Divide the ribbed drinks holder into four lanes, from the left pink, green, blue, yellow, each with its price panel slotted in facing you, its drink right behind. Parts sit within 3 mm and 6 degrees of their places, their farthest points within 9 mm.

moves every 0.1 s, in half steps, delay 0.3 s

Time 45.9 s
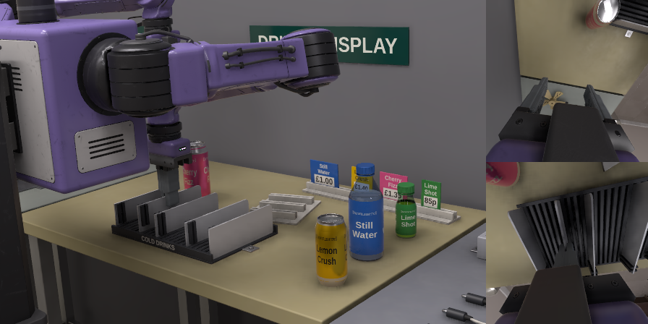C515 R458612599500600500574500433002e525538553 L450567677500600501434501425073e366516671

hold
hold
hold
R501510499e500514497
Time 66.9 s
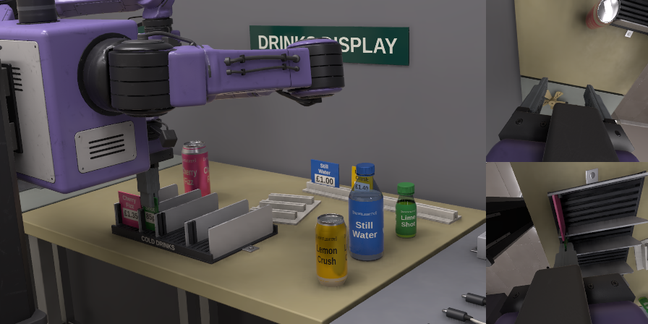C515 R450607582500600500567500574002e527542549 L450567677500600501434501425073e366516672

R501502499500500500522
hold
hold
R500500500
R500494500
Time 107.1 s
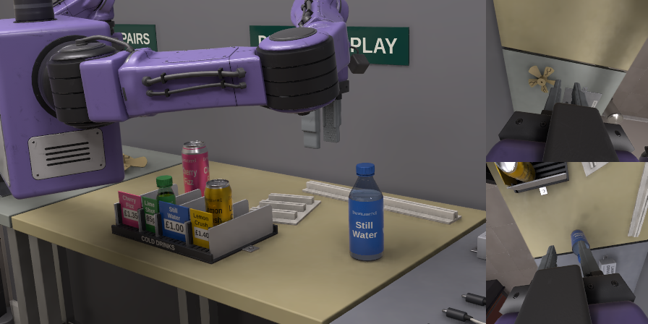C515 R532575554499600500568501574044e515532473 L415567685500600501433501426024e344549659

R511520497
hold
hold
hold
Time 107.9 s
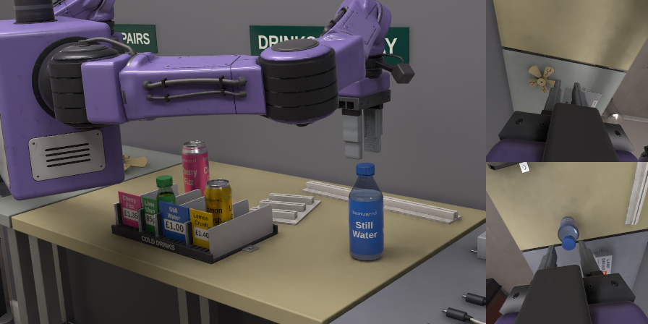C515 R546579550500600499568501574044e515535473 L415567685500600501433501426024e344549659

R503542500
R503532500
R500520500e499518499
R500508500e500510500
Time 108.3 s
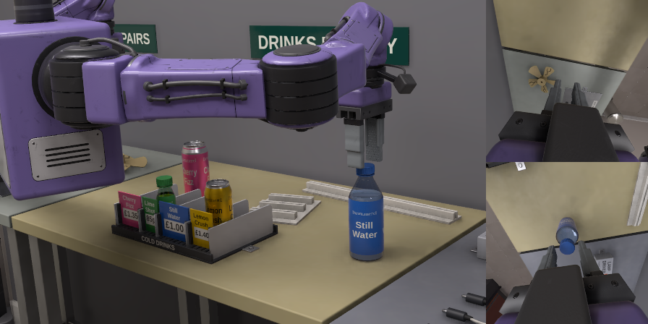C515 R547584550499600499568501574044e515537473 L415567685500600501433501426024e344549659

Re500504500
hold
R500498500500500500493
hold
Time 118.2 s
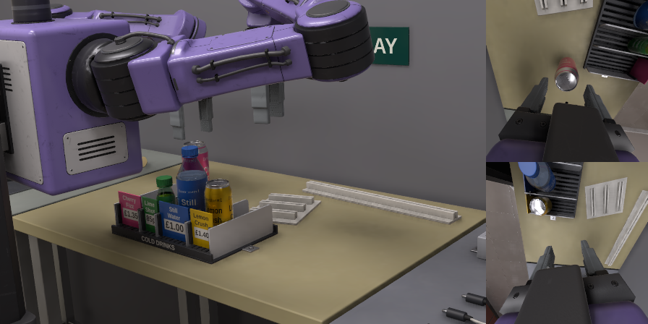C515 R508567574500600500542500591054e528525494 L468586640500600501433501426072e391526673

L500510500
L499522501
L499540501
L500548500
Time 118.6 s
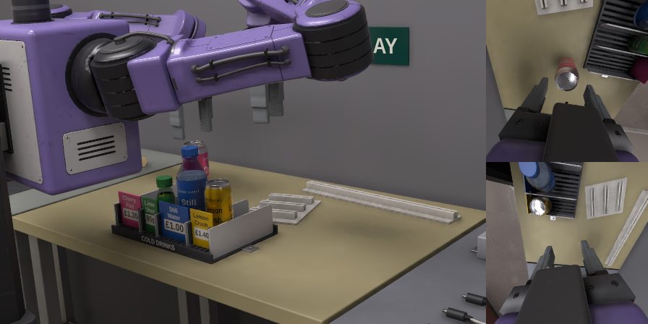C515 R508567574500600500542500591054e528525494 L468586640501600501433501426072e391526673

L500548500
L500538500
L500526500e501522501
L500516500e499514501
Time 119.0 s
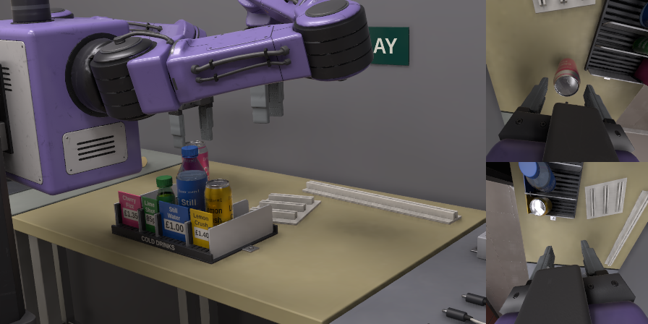C515 R508567574500600500542500591054e528525494 L468593640500600501433501426072e391529673

Le500506500
hold
hold
L499500499500500500493
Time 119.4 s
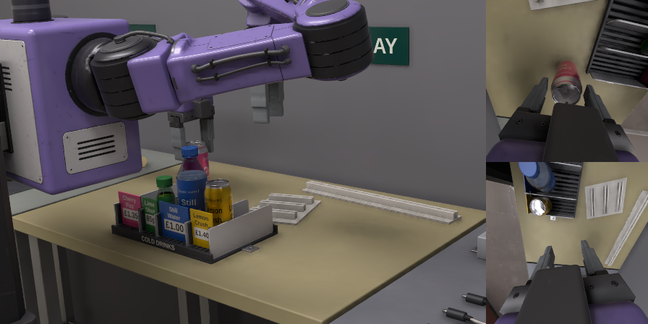C515 R508567574500600500542500591054e528525494 L468598640500600501433501426072e392533674

hold
L500500500500500500493
L500500500
L500500500500500500493
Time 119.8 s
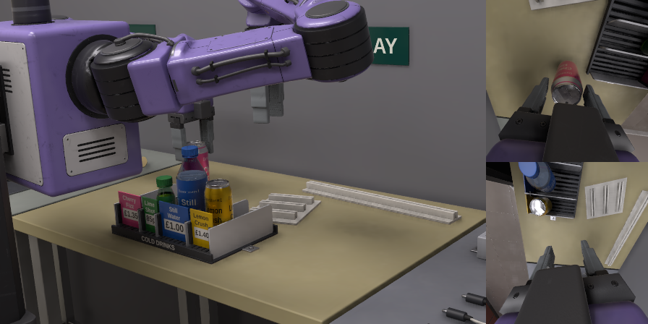C515 R508567574500600500542500591054e528526494 L468599640501600501433501426065e392532673

hold
L500500500500500500493
L500500500500500500504
hold
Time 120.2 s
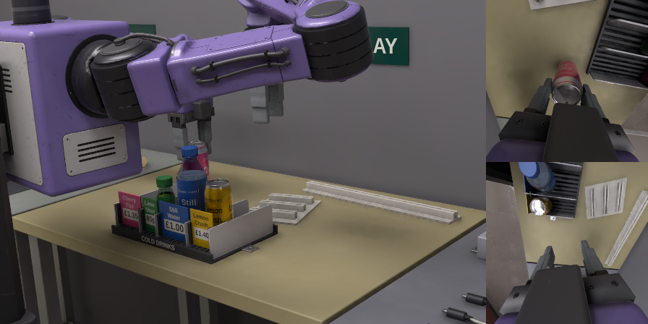C515 R508567574500600500542500591054e528526494 L468599640501600501433501426057e392532673

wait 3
L500488500
L499474499
L498446496
L495424488e493466499
L486408471
L475406453
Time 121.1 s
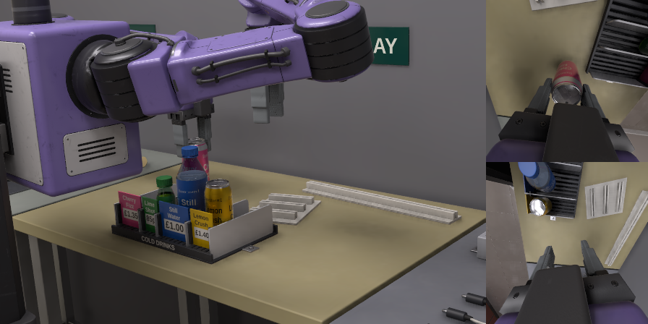C515 R508567574500600500542500591054e528526494 L468595640500600501433501426057e391530673

L464418432
L456436414e499454489
L450458403e505464488
L447478398e514468488
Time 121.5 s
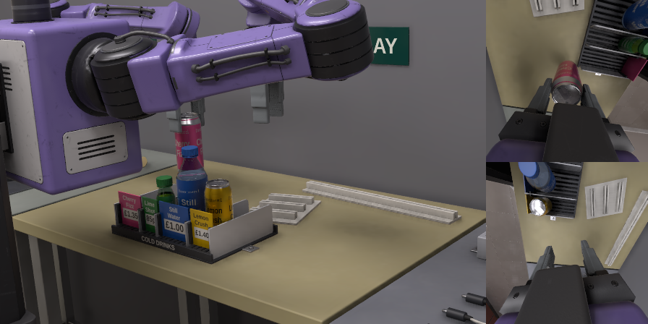C515 R508567574500600500542500591054e528525494 L465580634501600501433501426057e390523673

L447498398e523474486
L447514401
L456530417
L467540438
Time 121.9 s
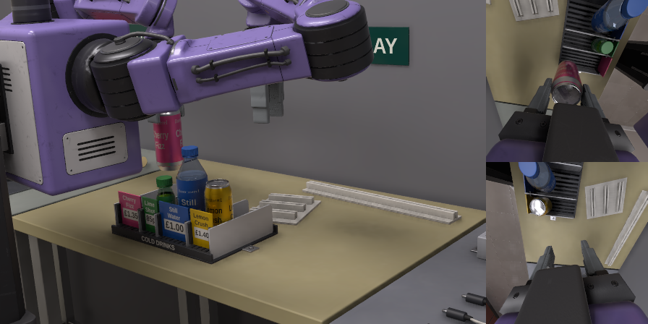C515 R508567574500600500542500591054e528525494 L456573617501600501433501426057e391515671

L481538464
L492528485
L497514497
L499506501
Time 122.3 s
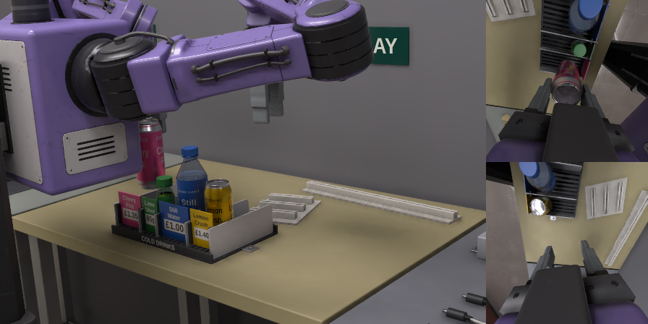C515 R508567574500600500542500591054e528525494 L448579602501600501433501426057e397513668

L500500500500502500500
hold
hold
L499504499
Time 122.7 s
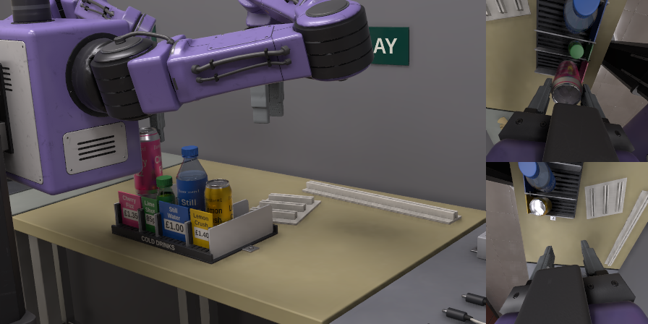C515 R508567574500600500542500591054e528525494 L448582601500600501433501426057e398514668

L496514499e503514503
L494528497e507524504
L497540497
L499546499
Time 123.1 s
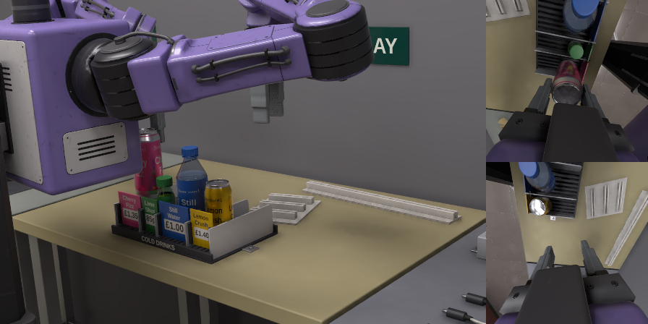C515 R508567574500600500542500591054e528525494 L448582601500600501432501426057e399514668

L500546500
L500536500
L500524500
hold
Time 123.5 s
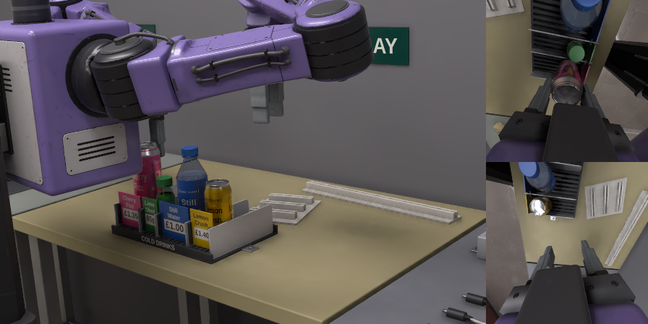C515 R508567574500600500542500591054e528526494 L447590601500600501432501426057e400519669

hold
hold
L499502499500500500524
hold
hold
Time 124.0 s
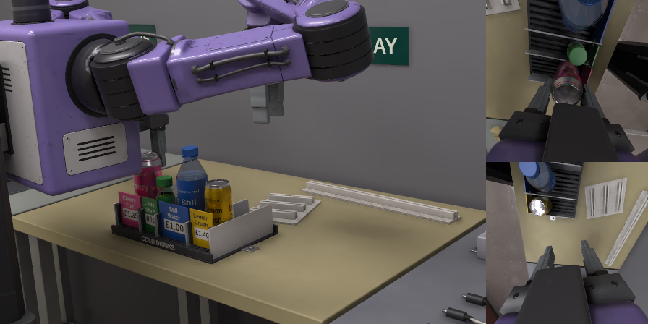C515 R508567574500600500542500591054e528525494 L447594601500600501432501426057e402521669

hold
L500494500
L500484500
L500464500e492484500
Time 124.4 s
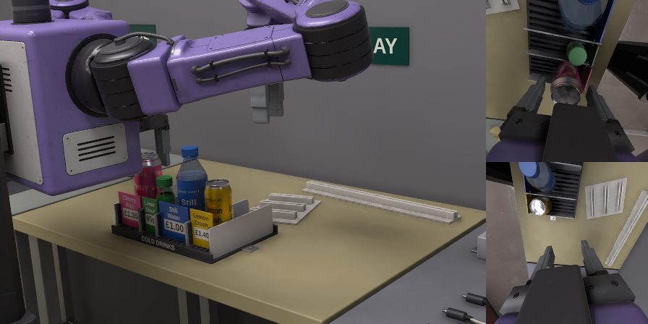C515 R508567574500600500542500591054e528526494 L447595601500600501432501426081e402522669

L500440500e486470498
L499418507e473458497
L498404520e457454499
L496398537e442456502
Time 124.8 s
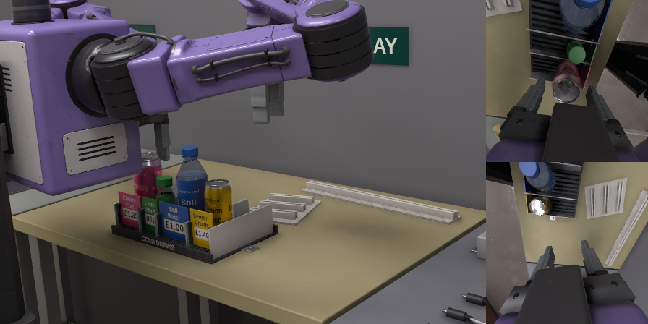C515 R508567574500600500542500591054e528525494 L447590601501600501432501426081e401520669

L496400553e432464503
L495406565e428472502
L495410571e429478501
L494416573e438486500
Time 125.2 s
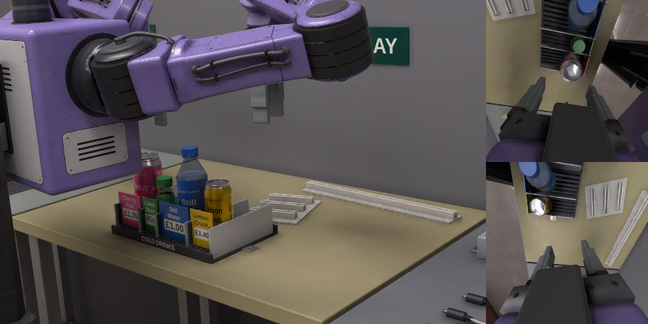C515 R508567574500600500542500591054e528525494 L447572605501600501432501426081e394512669

L495428571
L495452560
L497480543
L498500526
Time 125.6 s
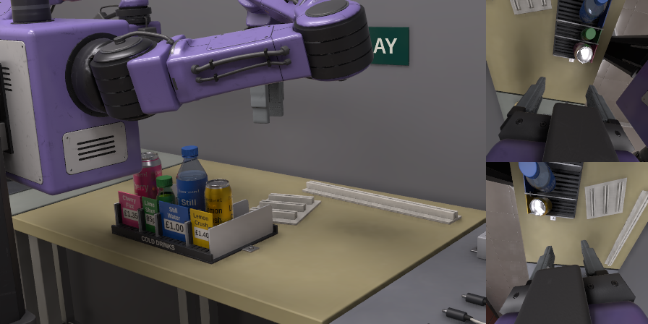C515 R508567574500600500542500591054e528525494 L446556618501600500432501426081e380508669

L501504511
hold
hold
hold
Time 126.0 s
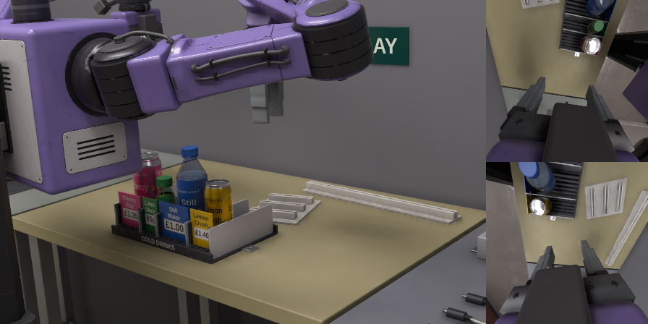C515 R508567574500600500542500591054e528525494 L445552626501600500432501426081e374508670

hold
hold
hold
hold
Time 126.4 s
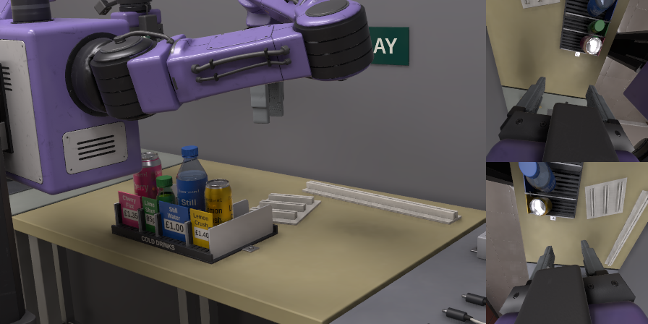C515 R508567574500600500542500591054e528525494 L445552626500600501432501426081e374508670

hold
hold
hold
hold
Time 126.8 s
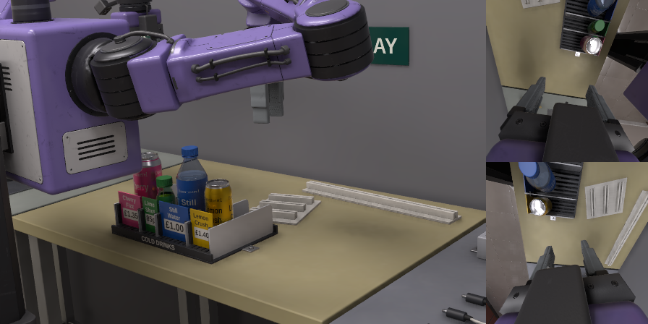C515 R508567574500600500542500591054e528525494 L445552626500600501432501426081e375508670

hold
hold
hold
hold
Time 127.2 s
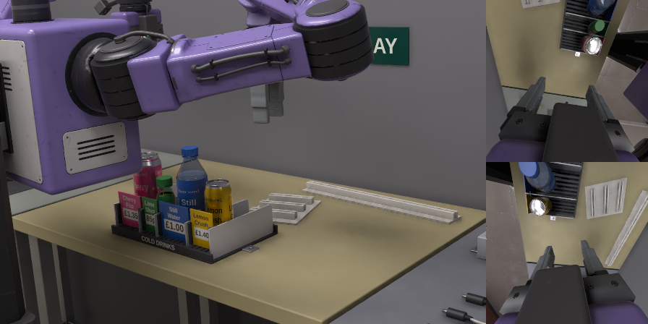C515 R508567574500600500542500591054e528525494 L445552626500600501432501426081e375508670

done
